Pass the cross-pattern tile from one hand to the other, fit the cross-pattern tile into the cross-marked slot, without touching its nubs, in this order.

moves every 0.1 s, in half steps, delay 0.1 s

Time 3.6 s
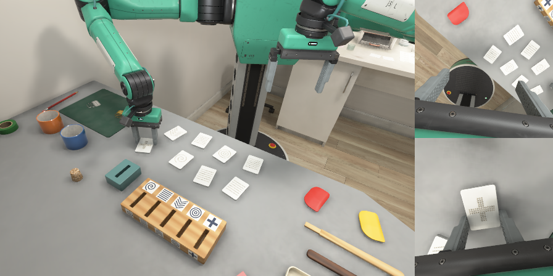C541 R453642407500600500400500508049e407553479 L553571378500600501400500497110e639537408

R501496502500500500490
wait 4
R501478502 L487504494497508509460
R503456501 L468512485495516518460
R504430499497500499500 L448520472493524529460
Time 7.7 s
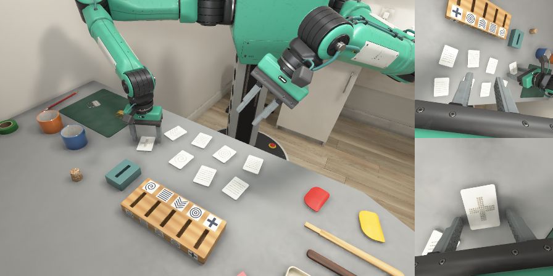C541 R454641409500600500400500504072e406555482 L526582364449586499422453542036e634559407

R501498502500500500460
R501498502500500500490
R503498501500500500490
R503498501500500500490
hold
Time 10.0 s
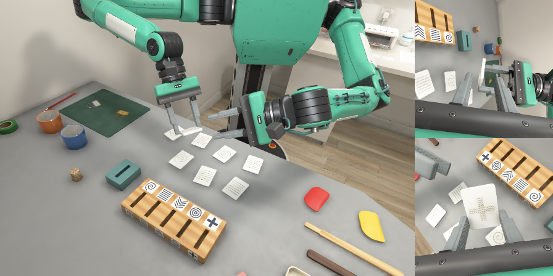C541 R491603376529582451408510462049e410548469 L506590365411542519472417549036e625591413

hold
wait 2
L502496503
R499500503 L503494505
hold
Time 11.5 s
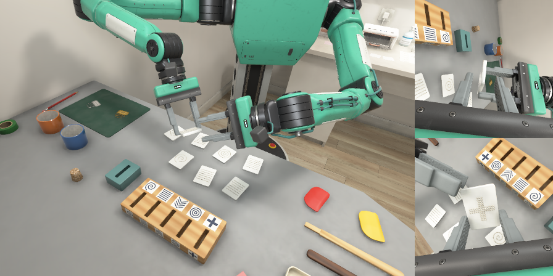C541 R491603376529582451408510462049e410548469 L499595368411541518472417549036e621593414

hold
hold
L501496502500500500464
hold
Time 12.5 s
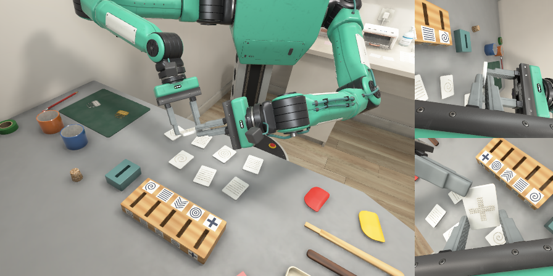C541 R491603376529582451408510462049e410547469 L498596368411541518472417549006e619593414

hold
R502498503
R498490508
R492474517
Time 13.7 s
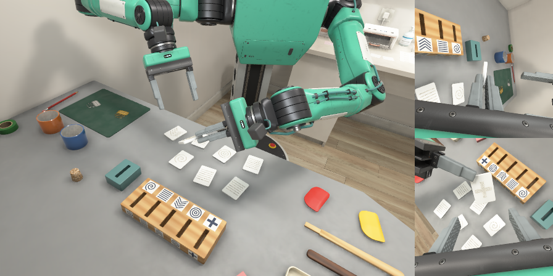C541 R485586383529583452408509461080e407547478 L498597361414550506461427556006e620587412

L511498423461474471500
R501498502 L510496421459472472500e482436488
L513496422459472472500
L514494423459474472500
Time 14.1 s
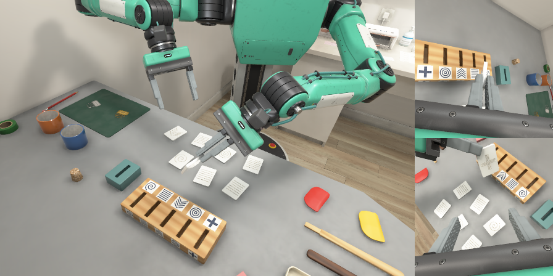C541 R485586383529583452408509461080e407547478 L500597344428564474437454563006e617575409

L515502422459474472500
L514512423459474472500
L513534436467476476500
L508560461478484486500e456514513
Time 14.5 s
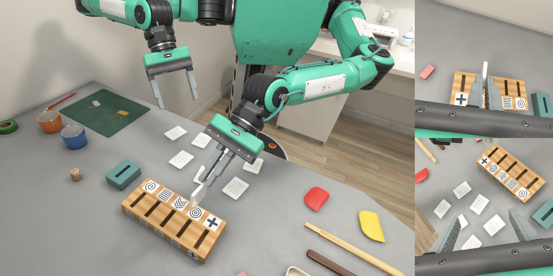C541 R485586383529583452408509461080e407547478 L503599327449565443419488558006e609566409

L506570484488492493500
L505556497
L504534502
L502516506
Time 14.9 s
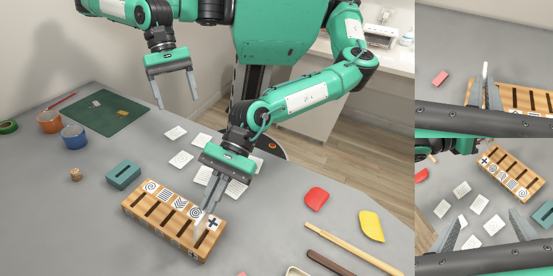C541 R485586383529583452408509461080e407547478 L504611321458561433415500553006e603570411

L501502504
hold
hold
L502498503
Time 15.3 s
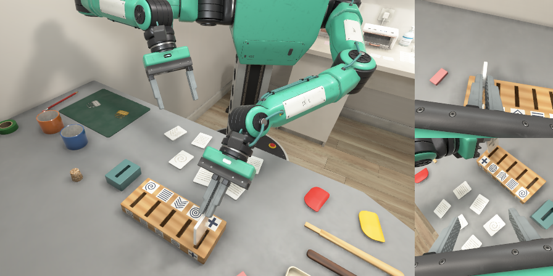C541 R485586383529583452408509461080e407547478 L504614321458562433415500553006e603571411

L503502505
L505504504
L505504504498502501500
L505504504
L505504504
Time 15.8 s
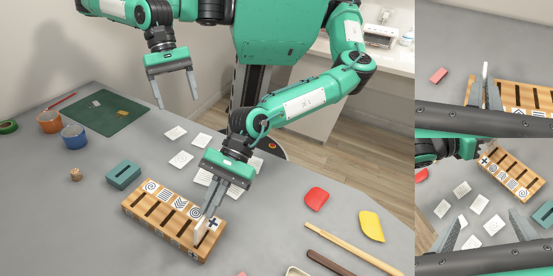C541 R485586383529583452408509461080e407547478 L504615321458561433415500553006e604572411

L505506504
L504508502
L504508502
L502506503
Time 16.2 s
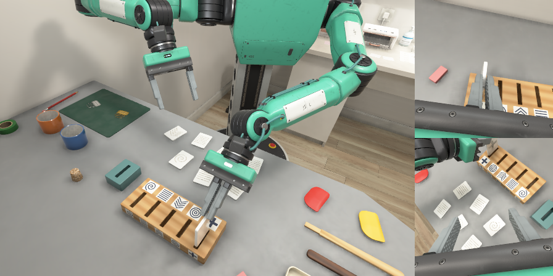C541 R485586383529583452408509461080e407547478 L505617321458561433415500553006e604573411

L502506503
L502508503
L502508503
L501508502
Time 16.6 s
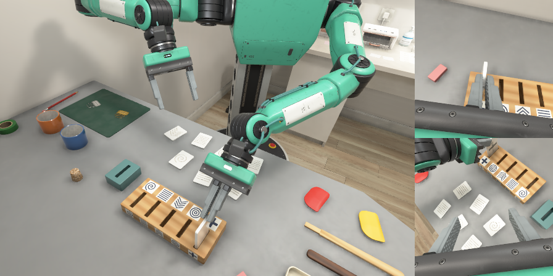C541 R485586383529583452408509461080e407547478 L505619321458561433415500553006e604575412

L501508502
L502508503
L502508503
L502508503
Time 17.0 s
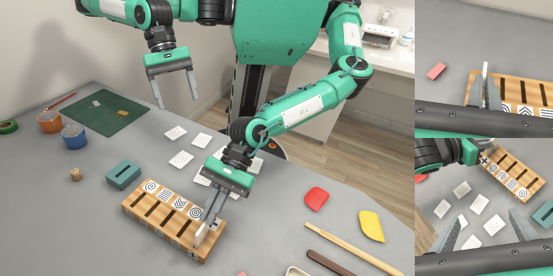C541 R485586383529583452408509461080e407547478 L504621321458561433415500553006e603576412

L502508503
L502508503
L502508503
L502508503
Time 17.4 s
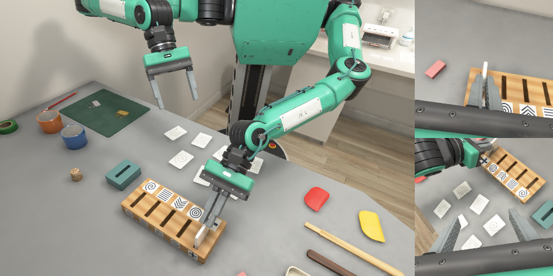C541 R485586383529583452408509461080e407547478 L505624321458561433415500553006e603577412

L502496503
hold
hold
hold
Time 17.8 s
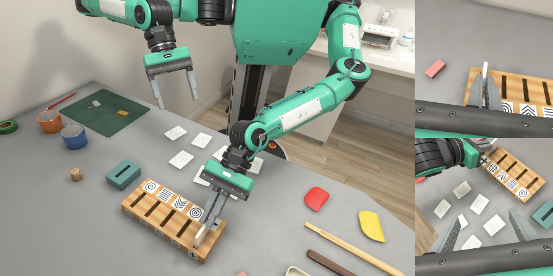C541 R485587383529583452408509461080e407547478 L505624321458561433415500553006e603578413

hold
hold
L503498501498500501530
hold
hold
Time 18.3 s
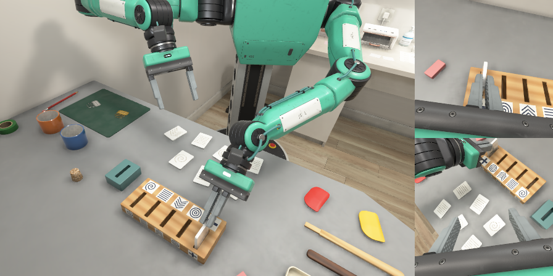C541 R485586383529583452408509461080e407547478 L504624321457561433415500553014e603578413

hold
L504494507
L511486517
L518472527
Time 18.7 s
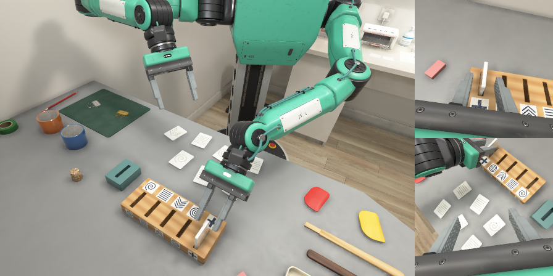C541 R485586383529583452408509461080e407547478 L505624321457560433415500553036e604578412

L526456538
L527442544
L526430538e546466486
L518430531
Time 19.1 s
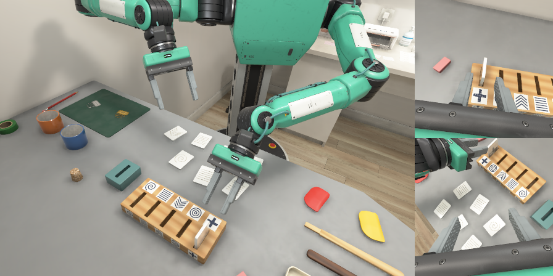C541 R485586383529583452408509461080e407547478 L509616329457560433415500553036e615575409

L512442521
L506460513
L505478504
hold
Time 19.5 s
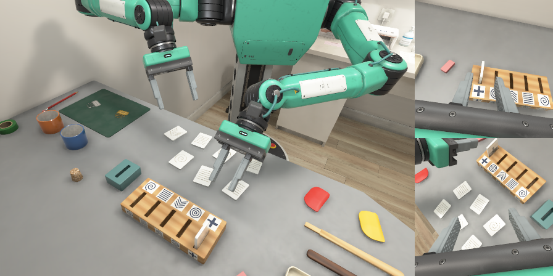C541 R485586383529583452408509461080e407547478 L512604333457561433415500553036e621569408

L502498503
hold
hold
hold
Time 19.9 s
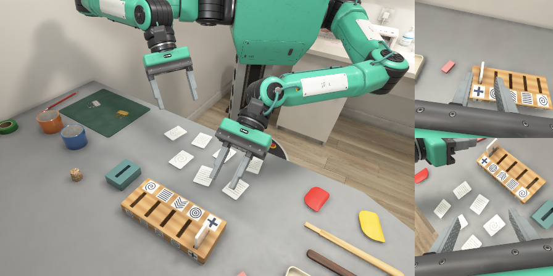C541 R485586383529583452408509461080e407547478 L512603333457561433415500553036e621569408

hold
hold
hold
hold
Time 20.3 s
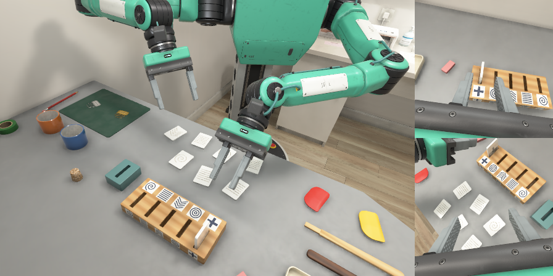C541 R485586383529583452408509461080e407547478 L512603333457561433415500553036e621569408

done
